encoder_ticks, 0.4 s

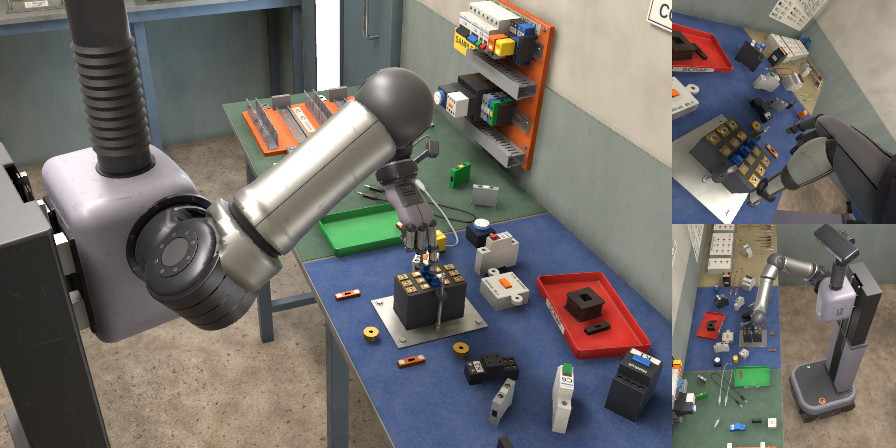R joints 125 7 46 93 117 93 -14, 457 -72 137, 2 -3 -100, -21 -98 3, 61, tips 13 -10 103, 13 89 103, 5 37 63, -8 34 55. Torso joints 802. Base. Camera -148 -757 792, 46 70 -55, 83 -55 0
3466,2133,2567,3109,3380,3107,1883,61,13,-10,103,13,89,103,5,37,63,-8,34,55,802,0,0,2048

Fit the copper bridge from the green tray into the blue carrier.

3460,2103,2588,3084,3333,3098,1792,44,13,1,104,13,71,105,5,36,63,-8,34,55,802,0,0,2048
